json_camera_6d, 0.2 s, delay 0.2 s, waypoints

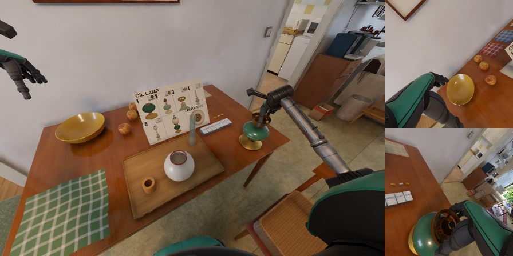R 350 -47 689, -1 72 70, 49 -60 63, 94, tips 15 -8 124, 21 102 125, 4 99 126, -13 96 121, -28 104 102. L -535 -139 458, -1 72 70, 34 66 -67, 96, tips 15 12 123, 21 -106 124, 4 -106 125, -13 -107 122, -28 -104 102. Base. Head -15 41. Camera 627, 1 -72 -70
{"right": {"position": [0.350, -0.047, 0.689], "rotation": [-0.871, -0.348, 0.347, 0.491, -0.603, 0.628], "gripper": 0.094, "thumb": [0.015, -0.008, 0.124], "index": [0.021, 0.102, 0.125], "middle": [0.004, 0.099, 0.126], "ring": [-0.013, 0.096, 0.121], "little": [-0.028, 0.104, 0.102]}, "left": {"position": [-0.535, -0.139, 0.458], "rotation": [0.940, -0.230, 0.252, 0.341, 0.656, -0.673], "gripper": 0.096, "thumb": [0.015, 0.012, 0.123], "index": [0.021, -0.106, 0.124], "middle": [0.004, -0.106, 0.125], "ring": [-0.013, -0.107, 0.122], "little": [-0.028, -0.104, 0.102]}, "base": [0.000, 0.000, 0.000], "head": [-0.263, 0.715]}

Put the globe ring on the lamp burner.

{"right": {"position": [0.350, -0.047, 0.689], "rotation": [-0.871, -0.352, 0.342, 0.491, -0.603, 0.629], "gripper": 0.096, "thumb": [0.015, -0.010, 0.124], "index": [0.021, 0.104, 0.125], "middle": [0.004, 0.102, 0.126], "ring": [-0.013, 0.098, 0.121], "little": [-0.028, 0.103, 0.103]}, "left": {"position": [-0.534, -0.139, 0.458], "rotation": [0.940, -0.230, 0.252, 0.341, 0.656, -0.673], "gripper": 0.096, "thumb": [0.015, 0.012, 0.123], "index": [0.021, -0.106, 0.124], "middle": [0.004, -0.106, 0.125], "ring": [-0.013, -0.107, 0.122], "little": [-0.028, -0.104, 0.102]}, "base": [0.000, 0.000, 0.000], "head": [-0.263, 0.715]}
